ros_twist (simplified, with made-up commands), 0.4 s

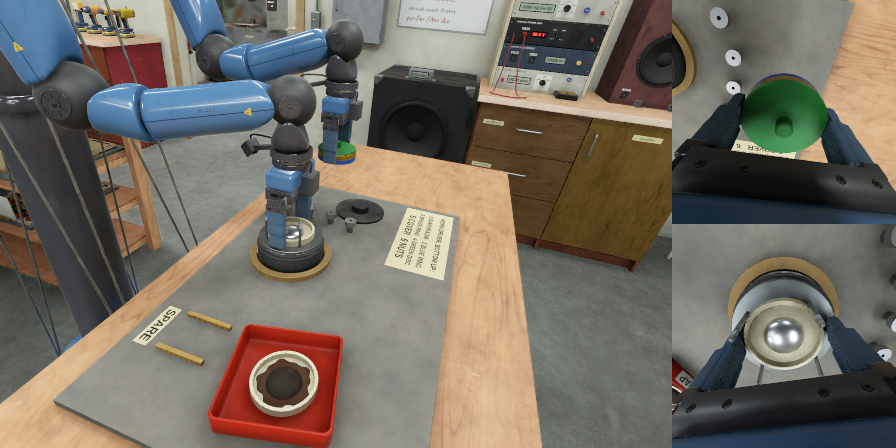R 493 -126 929, 0 0 -100, 15 99 0, 94. L 531 106 998, 0 0 -100, 16 99 0, 85. Base. Camera 655 -673 1287, -12 84 -52, 98 18 7

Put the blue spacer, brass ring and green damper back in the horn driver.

right_twist: {linear: {x: 0.000, y: -0.001, z: 0.093}, angular: {x: 0.00, y: 0.00, z: 0.00}}
right_gripper: {position: 0.094}
left_twist: {linear: {x: 0.001, y: -0.003, z: 0.001}, angular: {x: 0.00, y: 0.00, z: 0.00}}
left_gripper: {position: 0.075}
cmd_vel: {linear: {x: 0.000, y: 0.000}, angular: {z: 0.000}}
